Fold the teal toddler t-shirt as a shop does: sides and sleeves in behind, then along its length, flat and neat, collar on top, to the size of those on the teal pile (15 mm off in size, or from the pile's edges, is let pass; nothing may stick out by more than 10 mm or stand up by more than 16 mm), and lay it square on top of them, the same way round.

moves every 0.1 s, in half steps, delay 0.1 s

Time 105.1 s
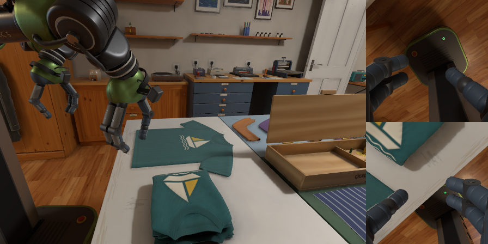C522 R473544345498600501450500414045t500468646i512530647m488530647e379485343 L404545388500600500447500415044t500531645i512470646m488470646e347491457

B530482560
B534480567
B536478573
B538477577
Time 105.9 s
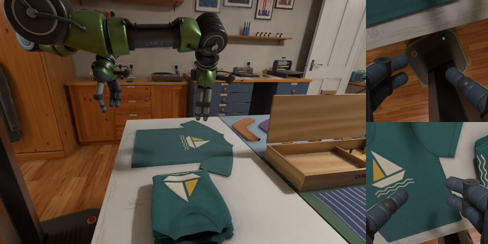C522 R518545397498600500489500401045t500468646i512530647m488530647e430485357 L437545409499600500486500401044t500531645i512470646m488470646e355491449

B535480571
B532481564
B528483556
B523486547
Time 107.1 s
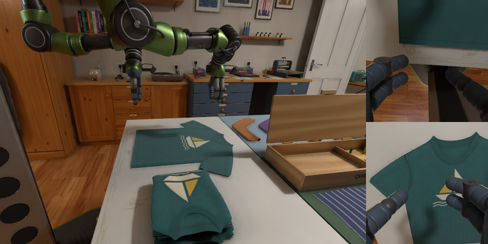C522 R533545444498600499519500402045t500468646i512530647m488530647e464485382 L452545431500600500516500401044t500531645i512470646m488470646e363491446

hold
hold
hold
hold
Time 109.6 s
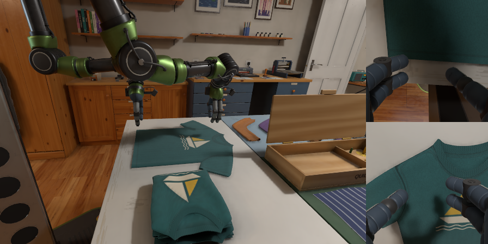C522 R534568445498600499519500402045t500468646i512530647m488530647e465505383 L453568432499600500516500401044t500531645i512470646m488470646e364512446

R502536508500502498500 L500534504
R502536508502502498500 L502536504500498498500
R502536508 L502536504
R502534506 L500534504
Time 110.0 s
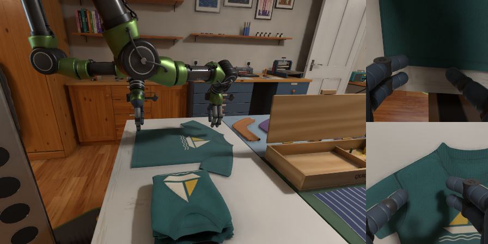C522 R535574446499600499518500402045t500468646i512530647m488530647e466505384 L453574433499600500517500401044t500531645i512470646m488470646e365512446

R502530506500500498500 L500530504
R500526506 L500528502500498500500
R500522504 L500522502
L500514500
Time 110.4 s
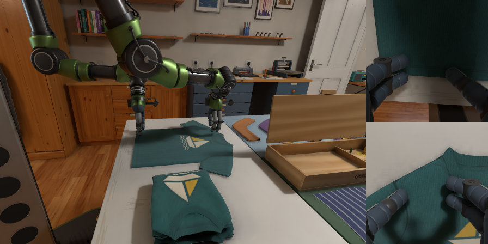C522 R535580448499600500518500402045t500468646i512530647m488530647e468504385 L454580433500600500517500402044t500531645i512470646m488470646e365512446

L498506500
R498500500
hold
hold
hold
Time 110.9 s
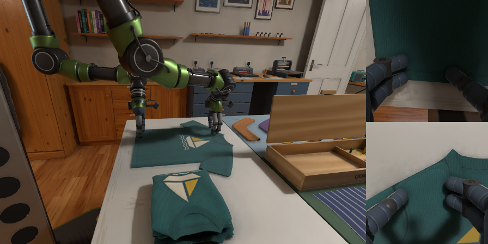C522 R535582448499600500518500402045t500468646i512530647m488530647e468503386 L454582433500600500518500402044t500531645i512470646m488470646e366512446

hold
L498500500
R498502500 L498502500
R498504500 L498504500
R498506500 L498506500
R498504500 L498506500
R498504500 L498506500
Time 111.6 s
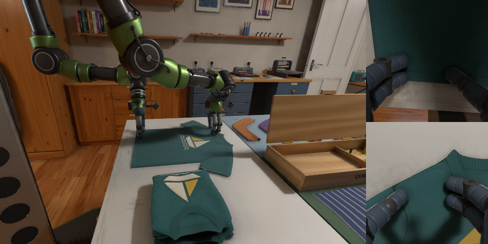C522 R535583448499600500518500402045t500468646i512530647m488530647e469503386 L454583434500600500518500402044t500531645i512470646m488470646e366512446

R498504498 L498506500
R498506498 L498506498
R498506498 L498506498
hold
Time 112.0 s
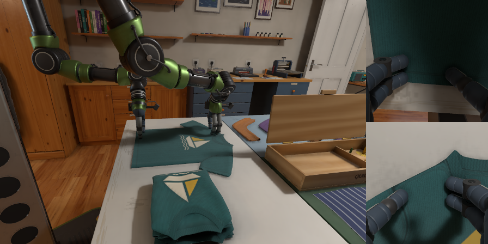C522 R536584448499600500518500402045t500468646i512530647m488530647e469503386 L454584434500600500518500402044t500531645i512470646m488470646e366512446

L498504500
L498504500500500500500
hold
Li500499501
Lt500501501m500499501
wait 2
Rt500500499
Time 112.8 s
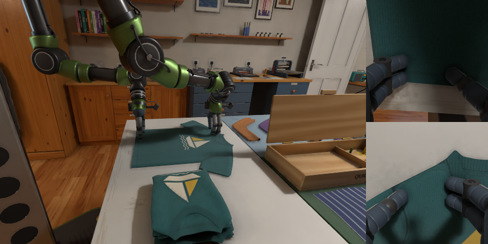C522 R536584448500600500518500402045t500468645i512530646m488530646e469503387 L454584433500600500518500402044t500531646i512470647m488470647e366512446

Rm500501500 Li500499500
Lt500502500m500499500
Rt500503500i500498500m500498500 Lt500497499i500502499m500502499
Rt500509499i500493499m500493499 Lt500493498i500505499m500505499
Rt500515497i500488498m500488498 Lt500490498i500507499m500507499
Rt500515496i500487497m500487497 Lt500490498i500507499m500507499
Rt500513496i500488497m500488497 Lt500487496i500511498m500511498
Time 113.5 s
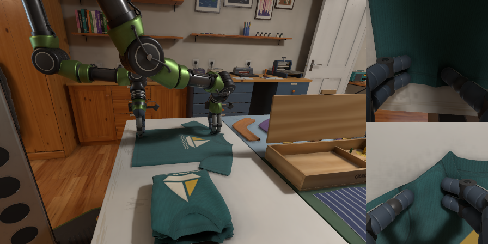C522 R536584448500600499518499402027t500479643i512523645m488523645e469503387 L454584434500600500518500402032t500524644i512474646m488474646e366512446

Rt500506499i500493499m500493499 Lt500490497
Rt500500501i500498501m500498501 L496504498t500496500i500505500m500505500
R498500500t500497503i500501502m500501502 Lt500501502
R498502500t500496503i500502502 Lt500503502i500499501m500499501
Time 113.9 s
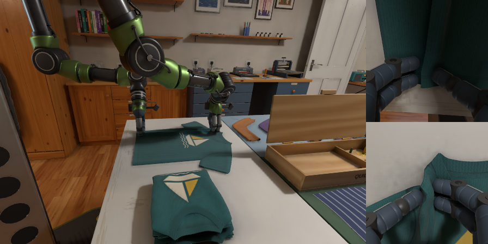C522 R536584448499600500518500402012t500486642i512515644m488515644e469503386 L454584434500600500518500402014t500514642i512483644m488483644e366512446

R498504500m500502502 L498504500t500503502i500499501m500499501
Rt500497502
Lt500503502i500498502m500498502
Rt500497501i500502501m500502501 Lt500504501
Rt500495501i500504501m500504501 Lt500505501i500496501m500496501
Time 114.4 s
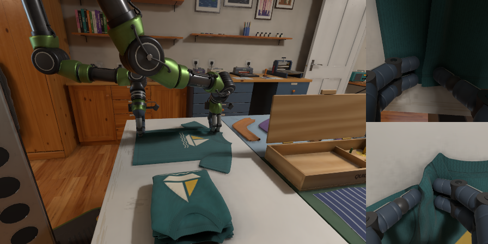C522 R536584448500600500518500402014t500484644i512516645m488515645e469503387 L454584434500600500518500402016t500516644i512483645m488483645e366512446

Rt500492502i500507502m500507502 Lt500507501i500495501m500495501
R496504498t500492502 Li500494501m500494501
Rt500492502i500507502m500508502 L496504500t500506502i500494502m500494502
Rt500493501i500507501m500507501 Lt500506502i500494502m500494502
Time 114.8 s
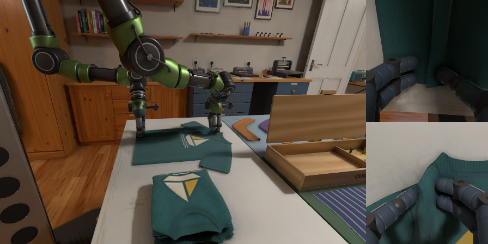C522 R536584448500600500518500402023t500479645i512519646m488519646e469503387 L454584433500600500518500402023t500521644i512481645m488481645e366512446

Rt500494501i500506501m500507501 L496504500i500494502m500494502
Ri500506501m500506501 Lt500505501
R498504498t500501500i500499500m500499500 Lt500499500i500500501m500500501
Rt500509498i500493499m500493499 Lt500494498i500505499m500504499
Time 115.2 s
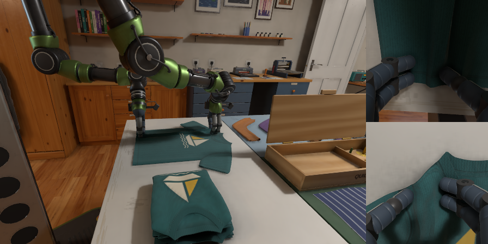C522 R536584448500600500518500402031t500475645i512523646m488523646e469503387 L454584433500600500518500402029t500524645i512478646m488478646e366512446

Rt500516495i500488497m500487497 Lt500489497i500508498m500508498
Rt500518493i500486496m500486496 L496504500t500488496i500509497m500509497
Rt500516493i500486495m500486495 Lt500486494i500512496m500512496
R496502498t500508497i500492498m500492498 L498502498t500490497i500509498m500509498
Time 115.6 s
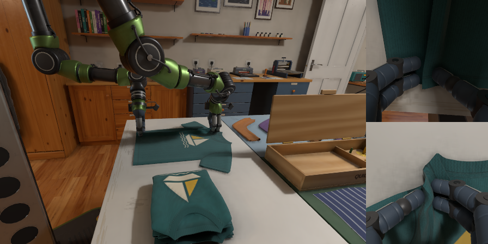C522 R536584448499600500518500402003t500491640i512511643m488511643e469503387 L454584434500600500518500402010t500513642i512486644m488486644e366512446

Rt500502501i500497500m500497500 L498502498t500495499i500505499m500505499
R498502498t500499502i500500501m500499501 Lt500501502i500500501m500501501
Rt500497502i500501501m500501501 L498502500t500503503i500499502m500499502
R498504500t500497502i500502501m500501501 L498504500t500504503i500498502m500498502
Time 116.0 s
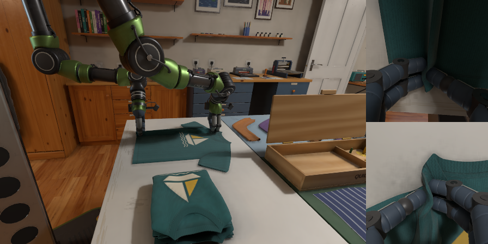C522 R536584448500600500518500402003t500490642i512510644m488510644e469503386 L454584433500600500518500402000t500508641i512491643m488491644e366512446

Rt500497502i500503502m500502502 Lt500504503i500497502
Rt500496502m500503502 L498506500
R498506498t500498502 Lt500503502m500497502
Rt500498501 L498506500t500505502i500496502m500496502
R498506498t500502499i500499500m500499500 L498504500t500503502i500497502m500497502
Rt500507498i500495499m500495499 Lt500500501i500500501m500500501
R498504498t500513494i500490496m500490496 Lt500494498i500504499m500504499
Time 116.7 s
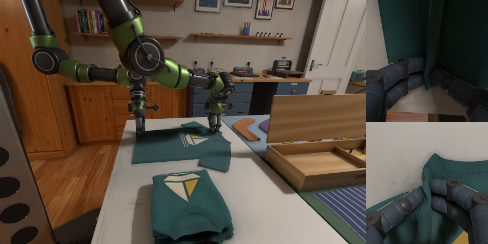C522 R536584448500600500518500402005t500488643i512511644m488511645e470503387 L454584433500600500518500402003t500510643i512490645m488490645e366512446

Rt500518490i500486494m500486494 Lt500488495i500509497m500509497
Rt500518490i500485494m500485494 Lt500482490i500515494m500515494
R496504498t500518490 Lt500482489i500515493m500515493
Lt500482490m500515493
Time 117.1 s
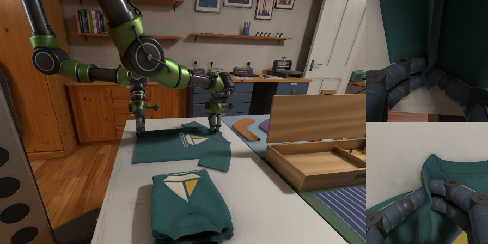C522 R536584448500600500518500402001t500491642i512508644m488509644e469503387 L454584434500600500518500402000t500506642i512493644m488493644e366512446

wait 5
R498498496500502498500 L496496496
R498490494 L498490494
R497482490 L497482488498500500500
R499474486498500498500 L499476486
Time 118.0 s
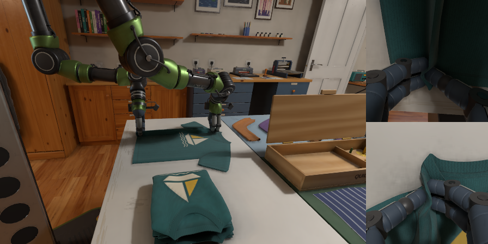C522 R536584448500600500517500402000t500491642i512508644m488509644e468504386 L454584433500600500518500402000t500506642i512493644m488493644e366512446

R501470482m500485493 L499470482496500498500
R501468478496500500500 L501468478
R500466474496500500500 L500466474496500498500
R502464472496500500500 L500466472
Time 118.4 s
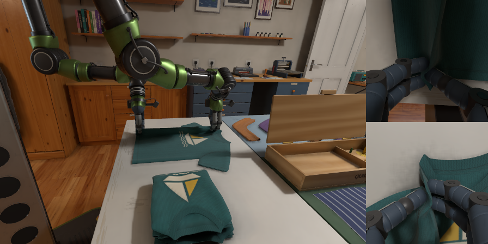C522 R536580445501600498517498402000t500491642i512508644m488509644e466505384 L454579430501600498518498402000t500506642i512493644m488493644e365512446

R502462470496500498500 L502464470496500500500
R502460466496500498500 L502462466496502500500
R502458464496500498500 L502458464494500498500
R504458462496500500500 L502458462494500498500
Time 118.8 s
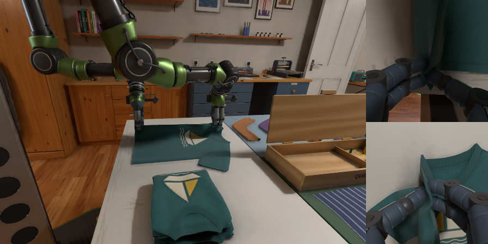C522 R537573440501600496517496402000t500491642i512508644m488509644e464506382 L455573425501600496518496402000t500506642i512493644m488493644e365512445

R504458460494500500500 L502456460
R504458458494500500500 L504458458496500500500
R504456458 L504456458496500500500
R504456458496500498500 L503458456494500498500
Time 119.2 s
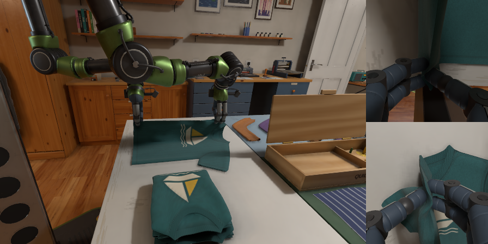C522 R538566433502600493518493402000t500491642i512508644m488509644e463507379 L456566418501600493518493402000t500506642i512493644m488493644e366512445

R504456458496500498500 L503458456494500498500
R504458458494500498500 L502460458
R504460458 L502460458496500500500
R504462460494500500500 L502462460496500500500
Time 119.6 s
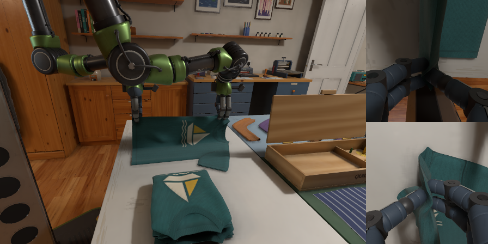C522 R539559425503600491517491402000t500491642i512508644m488509644e462507377 L457558410502600490518490402000t500506642i512493644m488493644e367512444

R504464460 L504464460496500498500
R504466464496500500500 L502466464496500498500
R502470466496500500500 L502470466
R502472470 L500472470496500500500
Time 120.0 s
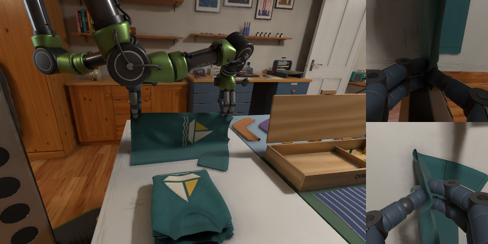C522 R540552418503599489517488402000t500491642i512508644m488509644e462508376 L458552403502599488518488402000t500506642i512493644m488493644e370512443

R500474472 L500474472496500500500
R501476476498500500500 L501478476
R499484484 L499486484
hold
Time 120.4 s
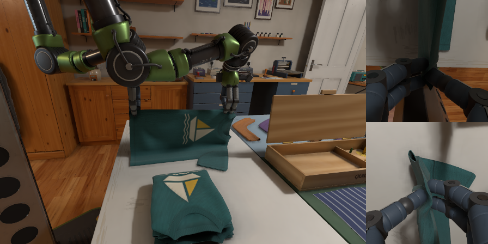C522 R541548413502599487517487402000t500491642i512508644m488509644e462508374 L459548398502599487518486403000t500506642i512493644m488493644e372511443

hold
hold
hold
hold
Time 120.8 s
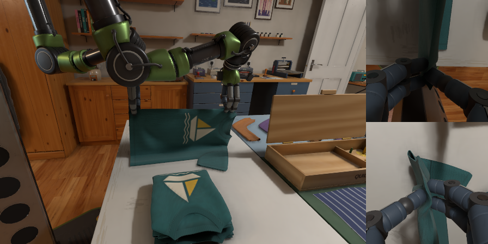C522 R541547412502599487518487402000t500491642i512508644m488509644e463508374 L459547397502599486518486403000t500506642i512493644m488493644e372511442

hold
R498498502
hold
hold
